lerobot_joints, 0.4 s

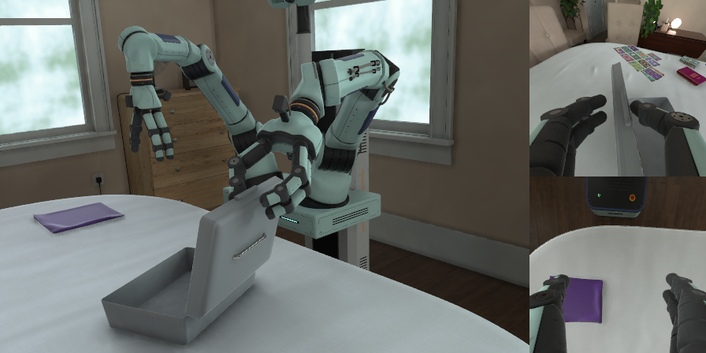R joints -35 45 -2 54 -52 113 -93, 612 44 190, 0 0 -100, 0 100 0, 152, tips 0 -92 177, 15 90 178, -15 90 178. L joints 56 31 43 63 -45 36 85, 754 709 211, 78 24 -58, 37 -92 12, 38, tips 0 32 177, 15 -28 178, -15 -30 178. Torso joints 267. Camera 1225 1332 433, -60 -76 -24, -78 63 -5
{"right_j1.pos": -34.9, "right_j2.pos": 45.0, "right_j3.pos": -1.8, "right_j4.pos": 53.8, "right_j5.pos": -52.4, "right_j6.pos": 113.0, "right_j7.pos": -92.7, "right_grip.pos": 100, "right_thumb_x.pos": 0.0, "right_thumb_y.pos": -91.8, "right_thumb_z.pos": 176.7, "right_index_x.pos": 15.2, "right_index_y.pos": 90.1, "right_index_z.pos": 178.2, "right_middle_x.pos": -15.2, "right_middle_y.pos": 90.1, "right_middle_z.pos": 178.2, "left_j1.pos": 56.4, "left_j2.pos": 30.6, "left_j3.pos": 42.5, "left_j4.pos": 63.5, "left_j5.pos": -45.0, "left_j6.pos": 36.4, "left_j7.pos": 85.0, "left_grip.pos": 25, "left_thumb_x.pos": 0.0, "left_thumb_y.pos": 31.9, "left_thumb_z.pos": 177.0, "left_index_x.pos": 15.2, "left_index_y.pos": -27.7, "left_index_z.pos": 177.5, "left_middle_x.pos": -15.2, "left_middle_y.pos": -29.8, "left_middle_z.pos": 178.2, "t1.pos": 267.2}

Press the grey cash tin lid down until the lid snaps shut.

{"right_j1.pos": -34.9, "right_j2.pos": 45.0, "right_j3.pos": -1.8, "right_j4.pos": 53.8, "right_j5.pos": -52.4, "right_j6.pos": 113.0, "right_j7.pos": -92.8, "right_grip.pos": 100, "right_thumb_x.pos": 0.0, "right_thumb_y.pos": -91.7, "right_thumb_z.pos": 176.7, "right_index_x.pos": 15.2, "right_index_y.pos": 90.1, "right_index_z.pos": 178.2, "right_middle_x.pos": -15.2, "right_middle_y.pos": 90.1, "right_middle_z.pos": 178.2, "left_j1.pos": 55.8, "left_j2.pos": 30.5, "left_j3.pos": 41.9, "left_j4.pos": 63.4, "left_j5.pos": -45.4, "left_j6.pos": 36.6, "left_j7.pos": 85.4, "left_grip.pos": 25, "left_thumb_x.pos": 0.0, "left_thumb_y.pos": 31.7, "left_thumb_z.pos": 176.9, "left_index_x.pos": 15.2, "left_index_y.pos": -28.5, "left_index_z.pos": 177.5, "left_middle_x.pos": -15.2, "left_middle_y.pos": -29.1, "left_middle_z.pos": 178.2, "t1.pos": 267.2}
